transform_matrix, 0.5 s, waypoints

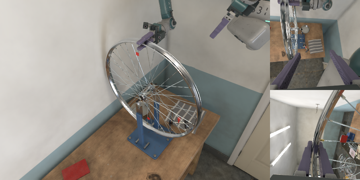R 322 -373 1582, 100 4 0, 0 0 -100, 15. L 200 -106 1681, -22 -45 -86, -97 0 25, 80. Camera 863 105 2002, -52 -51 -68, -65 76 -7
right matrix: 0.045 0.001 0.999 0.322 -0.999 0.003 0.045 -0.373 -0.003 -1.000 0.001 1.582; gripper: 0.015
left matrix: 0.116 -0.968 -0.224 0.200 -0.891 -0.002 -0.453 -0.106 0.438 0.252 -0.863 1.681; gripper: 0.080

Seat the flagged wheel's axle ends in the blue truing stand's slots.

right matrix: 0.045 0.001 0.999 0.322 -0.999 0.007 0.045 -0.367 -0.006 -1.000 0.001 1.559; gripper: 0.000
left matrix: 0.114 -0.968 -0.222 0.200 -0.892 -0.001 -0.452 -0.106 0.438 0.249 -0.864 1.681
